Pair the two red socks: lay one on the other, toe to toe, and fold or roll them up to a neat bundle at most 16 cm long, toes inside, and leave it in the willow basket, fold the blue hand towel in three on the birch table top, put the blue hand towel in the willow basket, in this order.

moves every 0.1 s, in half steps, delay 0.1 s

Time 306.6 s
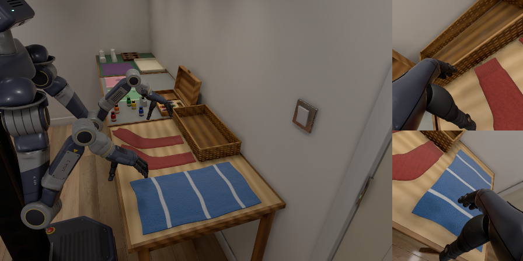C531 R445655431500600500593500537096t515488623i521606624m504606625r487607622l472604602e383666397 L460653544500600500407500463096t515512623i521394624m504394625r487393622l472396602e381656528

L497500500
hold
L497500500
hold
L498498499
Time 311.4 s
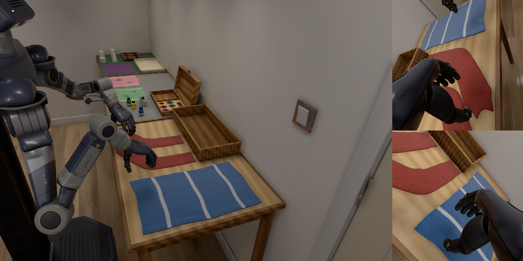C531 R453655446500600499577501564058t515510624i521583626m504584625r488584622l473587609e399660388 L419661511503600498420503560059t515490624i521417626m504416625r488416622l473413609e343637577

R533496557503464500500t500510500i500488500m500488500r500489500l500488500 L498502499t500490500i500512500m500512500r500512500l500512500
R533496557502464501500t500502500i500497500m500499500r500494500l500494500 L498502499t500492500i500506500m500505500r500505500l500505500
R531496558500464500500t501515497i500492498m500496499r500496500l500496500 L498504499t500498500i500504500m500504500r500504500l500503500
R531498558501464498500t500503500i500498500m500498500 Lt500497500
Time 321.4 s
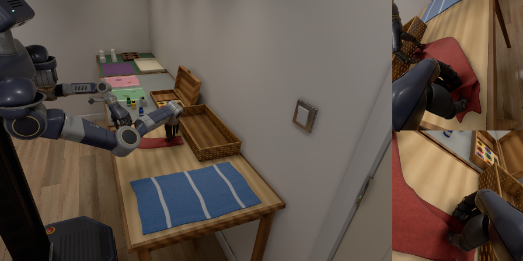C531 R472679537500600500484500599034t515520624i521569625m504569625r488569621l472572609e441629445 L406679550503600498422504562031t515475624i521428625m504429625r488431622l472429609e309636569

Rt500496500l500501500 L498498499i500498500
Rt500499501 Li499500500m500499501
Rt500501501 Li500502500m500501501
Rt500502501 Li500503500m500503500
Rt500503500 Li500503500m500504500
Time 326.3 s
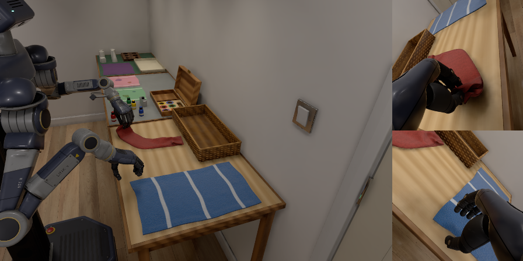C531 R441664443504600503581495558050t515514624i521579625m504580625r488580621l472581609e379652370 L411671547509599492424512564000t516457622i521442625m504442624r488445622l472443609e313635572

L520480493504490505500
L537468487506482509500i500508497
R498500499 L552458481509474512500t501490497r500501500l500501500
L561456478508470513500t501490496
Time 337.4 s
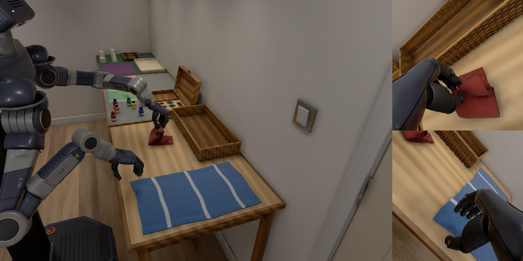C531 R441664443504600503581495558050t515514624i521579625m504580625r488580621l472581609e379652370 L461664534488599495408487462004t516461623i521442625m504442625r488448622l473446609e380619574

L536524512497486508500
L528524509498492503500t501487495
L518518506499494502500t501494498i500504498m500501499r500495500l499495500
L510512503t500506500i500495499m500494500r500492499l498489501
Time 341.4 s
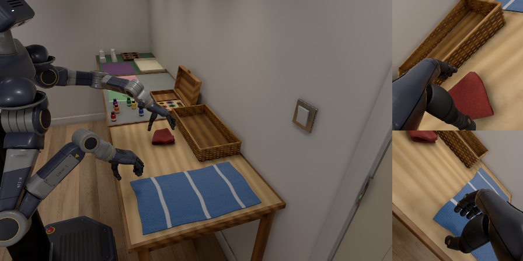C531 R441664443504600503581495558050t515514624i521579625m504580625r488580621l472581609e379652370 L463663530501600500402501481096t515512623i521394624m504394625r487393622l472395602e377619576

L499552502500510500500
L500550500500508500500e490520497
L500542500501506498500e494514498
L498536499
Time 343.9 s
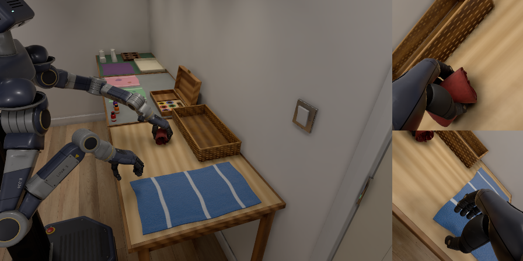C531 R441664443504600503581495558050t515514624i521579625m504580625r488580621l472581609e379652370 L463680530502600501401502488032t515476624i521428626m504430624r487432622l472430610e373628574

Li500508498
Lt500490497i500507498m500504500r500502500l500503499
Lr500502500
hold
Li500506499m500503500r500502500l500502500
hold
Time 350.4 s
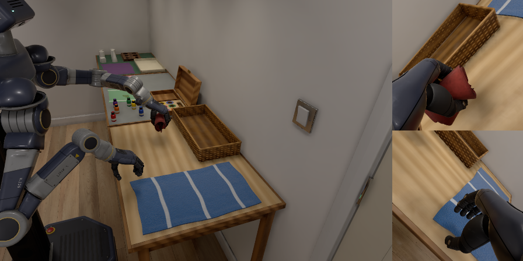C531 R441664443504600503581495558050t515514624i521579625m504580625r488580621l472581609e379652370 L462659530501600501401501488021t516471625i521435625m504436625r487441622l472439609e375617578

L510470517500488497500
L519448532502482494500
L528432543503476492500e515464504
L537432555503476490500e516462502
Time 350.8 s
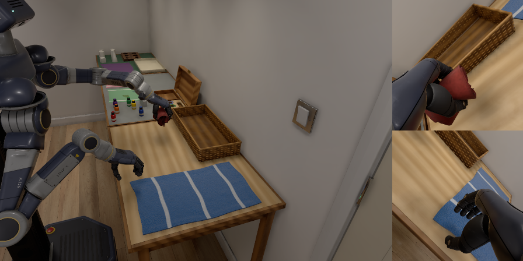C531 R441664443504600503581495558050t515514624i521579625m504580625r488580621l472581609e379652370 L465651535504600502403505478021t516471625i521435625m504436625r487441622l472439609e376615578

L545444563503480490500e512470501
L554466572503486490500e507482500
L560484580503494490500e507492498
L562496584506498489500e505500496
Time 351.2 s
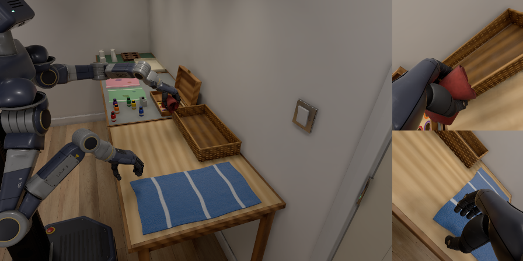C531 R441664443504600503581495558050t515514624i521579625m504580625r488580621l472581609e379652370 L477641549511599504407512465021t516471625i521435625m504436625r487441622l472439609e379608578

L565498583504500488500e510500493
L565500583504500488500e516502489
L562504581506500489500e521500485
L555516571504500491500
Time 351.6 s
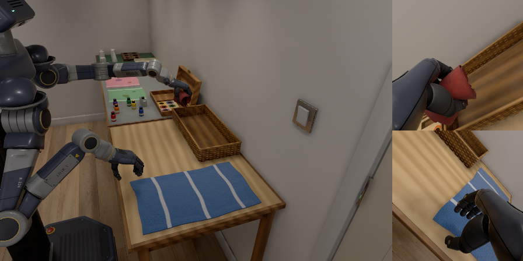C531 R441664443504600503581495558050t515514624i521579625m504580625r488580621l472581609e379652370 L491641568518598507408519465021t516471625i521435625m504436625r487441622l472439609e381608577

L545532556503500492500
L532556534502500494500
L522574517
L512582507
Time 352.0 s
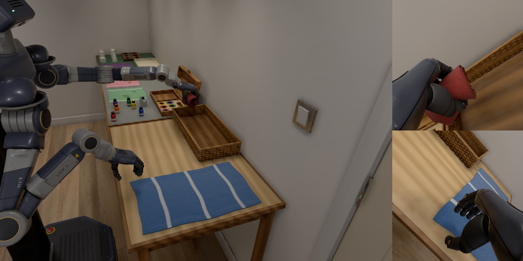C531 R441664443504600503581495558050t515514624i521579625m504580625r488580621l472581609e379652370 L501650579522597508409524466021t516471625i521435625m504436625r487441622l472439609e386611573

L508578503e509528482
L502568501500500500500
L498556499499500502500
L494546498500500503500
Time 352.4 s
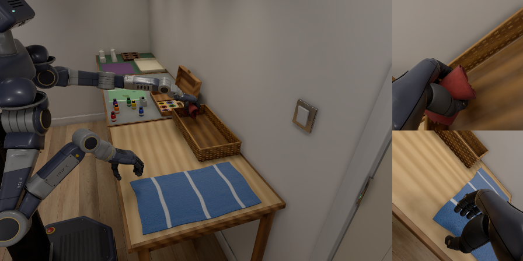C531 R441664443504600503581495558050t515514624i521579625m504580625r488580621l472581609e379652370 L502666580522597508409523466021t516471625i521435625m504436625r487441622l472439609e388617569

L492540497499500504500i500501500
L494528498t499505501i500494501m500493501r500492501l499493502
L497518498t499518501i500481501m500480501r500480502l497479502
Lt500526500i500474500m500475501r500468500l498472499
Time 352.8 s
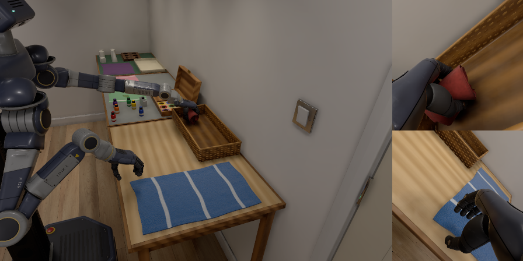C531 R441664443504600503581495558050t515514624i521579625m504580625r488580621l472581609e379652370 L502674579520598508408521466027t515474625i521432626m504433626r487437622l471435610e389621566

Lt500525499i500478499m500482500l500478497
Lt500515499m500487499l502486496
L497498500t500506499i500496499r500494499l503493497
Lm500496499
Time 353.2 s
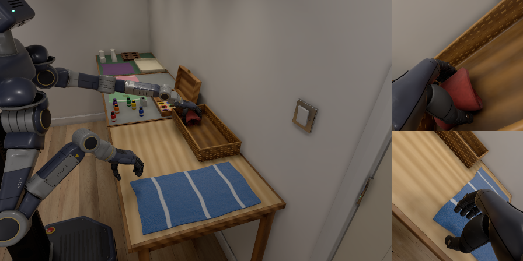C531 R441664443504600503581495558050t515514624i521579625m504580625r488580621l472581609e379652370 L502675579520598508408521466077t515500625i521407626m504409626r487408622l471408608e389621566

Lt500498500i499502500m500503499r500505500l501504502
Lt500491501i499505501m500506500r500507500
Lt500487501i499507501m500507500l500506502
Lt500492500i500505500r500504500l500504501
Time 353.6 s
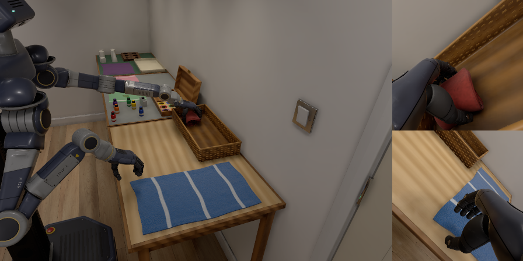C531 R441664443504600503581495558050t515514624i521579625m504580625r488580621l472581609e379652370 L501675579520598508409521466071t515496625i521410626m504411625r487412622l472410609e389621566

Lt500499500r500503500l500503500
Lm500502500r500504500l500504500
Li500501500m500503500r500505500l500504500
Lt500501499l500503500
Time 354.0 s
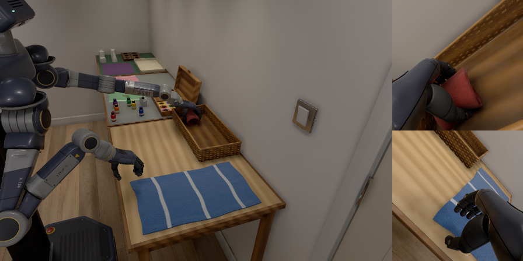C531 R441664443504600503581495558050t515514624i521579625m504580625r488580621l472581609e379652370 L501675579520598508408521466063t515492625i521413626m504415625r487416622l472415609e389621566

Lt500501499
L498496499t500502500
L498490499t500501500i500501500m500501500r500502500l500502500
L497482498
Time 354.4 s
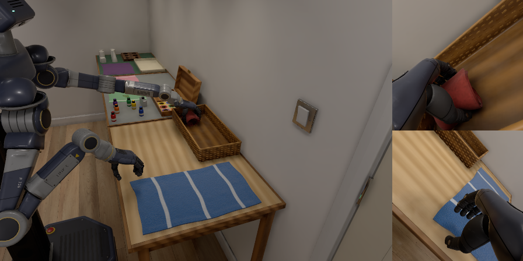C531 R441664443504600503581495558050t515514624i521579625m504580625r488580621l472581609e379652370 L502675579520598508408521466063t515494625i521414626m504417625r487419622l472417609e389621566

L496470499m500501500
L496456499
L494442498499500502500e499470514
L492430497498500503500
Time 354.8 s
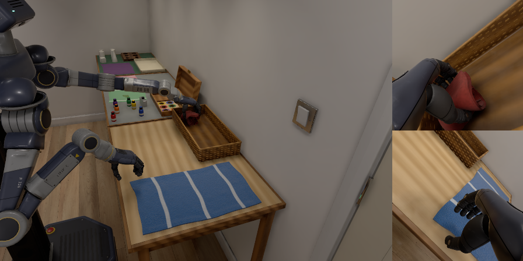C531 R441664443504600503581495558050t515514624i521579625m504580625r488580621l472581609e379652370 L501667579520598508409521466062t515494625i521415626m504418625r487421622l472419609e388619568

L488424493499500504500
L481428486499502504500t500496500i500504500m500503500r500499500l500499500
L468448469499504504500
L454470451499504504500t500496500i500504500e472492524
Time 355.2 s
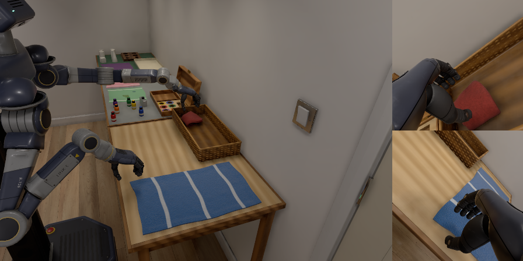C531 R441664443504600503581495558050t515514624i521579625m504580625r488580621l472581609e379652370 L498652577517598507408518466059t515492625i521417626m504419625r487421622l472419609e387612571

L440492433498504503500t500496500i500503500e464504525
L432508424498506503500t500496500e462516521
L428514419499508504500t500498500m500501500e464524515
L428516419499508504500t500492499i500504499m500502499e469522512
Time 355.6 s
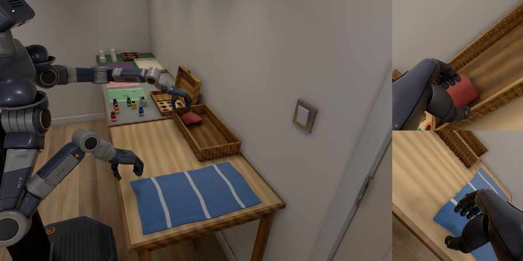C531 R441664443504600503581495558050t515514624i521579625m504580625r488580621l472581609e379652370 L485651562515599505406516470052t515488625i521420626m504420626r487420622l472418609e379613577

L428516419499508504500t500498500i501500500m500500499e474520508
L428516419499508504500m500499500e478518506
L428514419499506504500i500498500e483518502
L428514419498506503500e490516497
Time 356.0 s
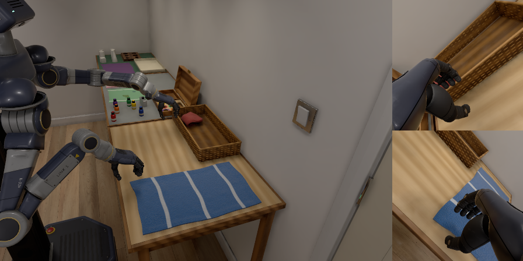C531 R441664443504600503581495558050t515514624i521579625m504580625r488580621l472581609e379652370 L470655545513599505404514475049t515485625i521421626m504421625r487420622l472418609e373618579

L429514418496508505500t500501500
L430514420499508504500
L430514420499508504500
L428514419499508504500e510516487
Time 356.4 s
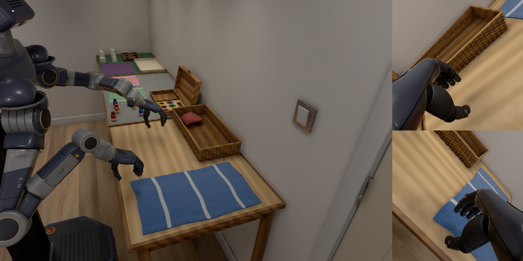C531 R441664443504600503581495558050t515514624i521579625m504580625r488580621l472581609e379652370 L454658527511599503403511480050t515486625i521421625m504420625r487420622l472418609e370622578

L428514419499508504500e516512485
L428514419499508504500e523516479
L430512420499506504500e529520474
L431512422499506504500e535522466
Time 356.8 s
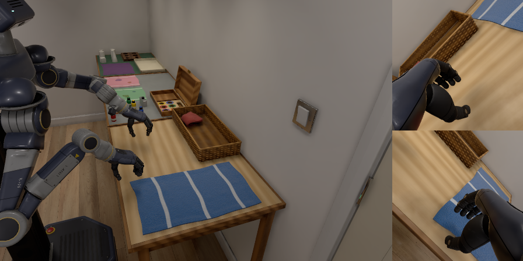C531 R441664443504600503581495558050t515514624i521579625m504580625r488580621l472581609e379652370 L439661509508600502401508485050t515486625i521421625m504420625r487420622l472418609e373626575

L433512426499508504500e535520463
L438512432e536520462
L453508450499504502500
L469506467499504502500
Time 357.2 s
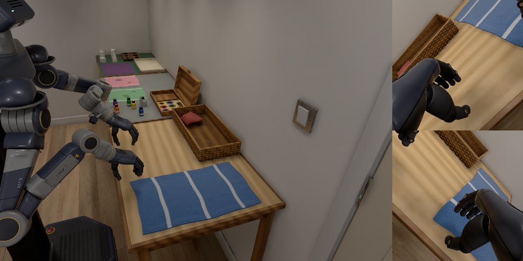C531 R441664443504600503581495558050t515514624i521579625m504580625r488580621l472581609e379652370 L426663494506600501401506489050t515486625i521421625m504420625r487420622l472418609e381630567

L485502486
L495500496
hold
hold
L497500500 B500499500
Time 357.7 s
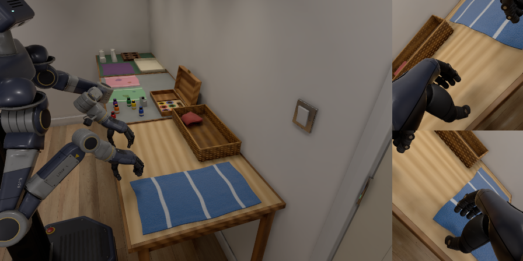C531 R441664443504600503581495558050t515514624i521579625m504580625r488580621l472581609e379652370 L423664491506600500401506491050t515486625i521421625m504420625r487420622l472418609e383632564

B503492500
B507480500
B512467499
B516456499
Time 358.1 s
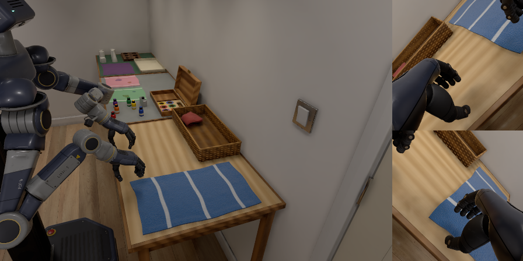C531 R444663439504600503581495558050t515514624i521579625m504580625r488580621l472581609e382652367 L426664488506600500401506491050t515486625i521421625m504420625r487420622l472418609e385632561

L503500492502500501500 B519448499
B521444499
B521444499
B520446499
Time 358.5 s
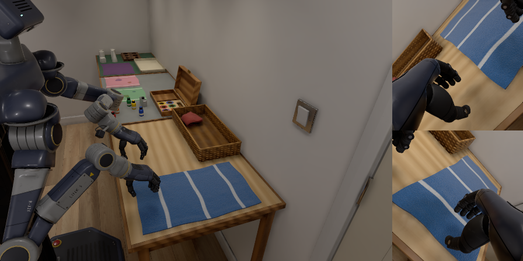C531 R461664420504600503581495558050t515514624i521579625m504580625r488580621l472581609e397652350 L443664468505600501401505491050t515486625i521421625m504420625r487420622l472418609e401632544

B517452499
B514461499
B510473500
B506485500
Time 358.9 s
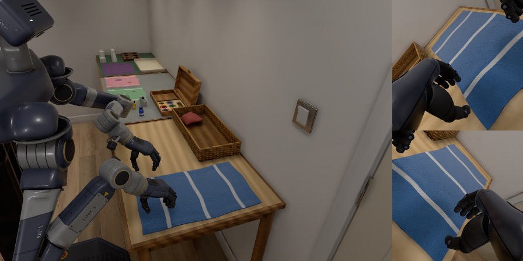C531 R475664403504600503582495558050t515514624i521579625m504580625r488580621l472581609e411652332 L457664452505600501401505491050t515486625i521421625m504420625r487420622l472418609e417632527

hold
hold
hold
R500500497
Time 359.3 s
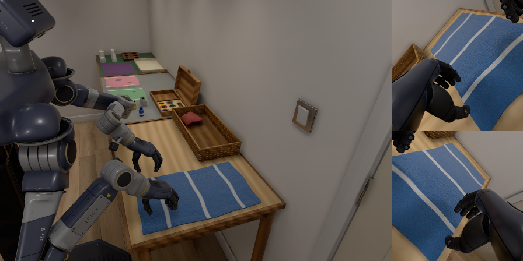C531 R476664403504600503581495558050t515514624i521579625m504580625r488580621l472581609e414652330 L458664451505600500401505491050t515486625i521421625m504420625r487420622l472418609e419632524

hold
hold
hold
hold
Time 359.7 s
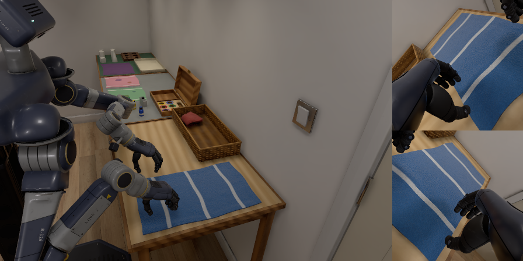C531 R476664402504600503581495558050t515514624i521579625m504580625r488580621l472581609e414652330 L459664450505600501401505491050t515486625i521421625m504420625r487420622l472418609e419632524

R491510498e507456453 L490510497
R485526494e512416417 L481526496
R477544488e514388408 L472542491
R470554487e510390426 L463554490
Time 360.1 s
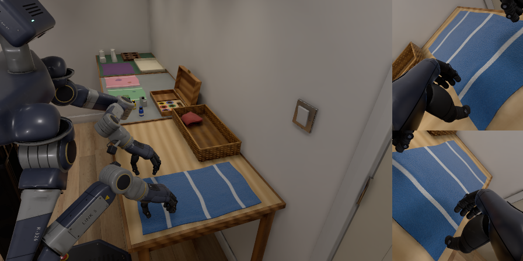C531 R475668401504600503581495558050t515514624i521579625m504580625r488580621l472582609e415643320 L456668450505600501401505491050t515486625i521421625m504420625r487420622l472418609e418633524

R473552490e506420455 L467552491
R480542493e504456478 L476544495
R490528497e507478490 L488530499
R496514499t500503500i500498500m500497500r500497500l500498500e511488496 L496516499t500497500i500503500m500503500r500503500l500503500
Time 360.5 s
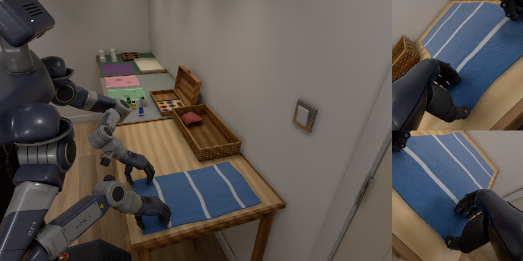C531 R470678399504600503581495558050t515514624i521579625m504580625r488580621l472581609e417625309 L450678448505600501401506491050t515486625i521421625m504420625r487420622l472418609e415637524

R499506502t501506499m500499500r500494500l500495500e517492498 L500508500t501494499m500502500r500506500l500505500
R503506502t502513499i500494500m500497500l500495500e521494498 L503506502t501486498i500507499m500504499l500505500
R508506503t503521497i500490499m500496500r500496500l500496500e520494500 L508506503t502479496i500510499m500505499r500504500l500504500
R508506503t502520496i500490498m500495499r500497500l500497500e520492500 L509506502t502480496i500510499m500506499r500503500l500503500
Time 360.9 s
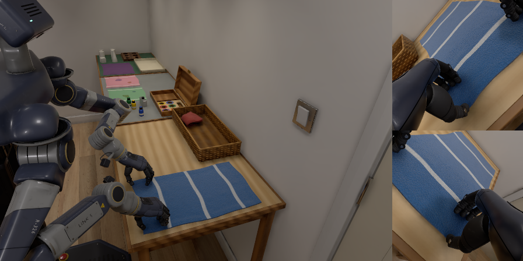C531 R470679400504600503581495558041t515520624i521575625m504577625r488575621l472577609e421623308 L451679448505600500400505491040t515479623i521425625m504423625r487426622l472423609e415637524

R508504503t501517496i500491498m500494499r500496500l500495500e520492500 L509504502t502485497i500508499m500506499r500504500l500504500
R505502504t501510498i500492499m500494500r500494500l500494500e519496502 L506502502t501491499i500507499m500506500r500506500l500506500
R505500504m500495500r500495500l500495500e519494502 L503500502t500494499i500506499m500505500r500506500l500506500
R503500502t500504499i500494499m500495500r500495500l500495500e522490501 L503500502t500495499i500506499m500505500r500505500l500506500
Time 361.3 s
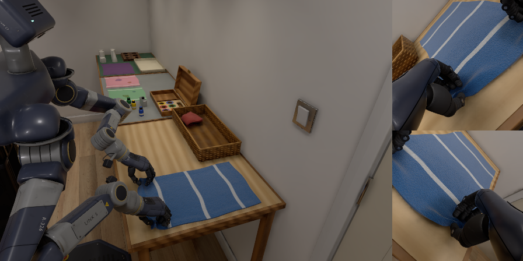C531 R471680401504600503581495558013t516540620i521565624m504570624r488569621l472571609e425621308 L453680448506600500401506491013t517461620i521435624m504431624r487431622l472429609e415637524

R503500502t500505499i499494499m500495500r500495500l500495500e522492501 L504502501t500495499i500506499m500505500r500505500l501505500
R505500504t500505499i499494499m500495500e522494501 L504500501m500504500r500504500
R505500504t500505499r500497500l500497500e518496503 L504500501t500496499i500504500m500504500r500504500l500503500
R505502504t500507498i500494499m500497500r500497500l500497500e512502504 L506500502t500495498i500505499m500504499r500503500l500503500
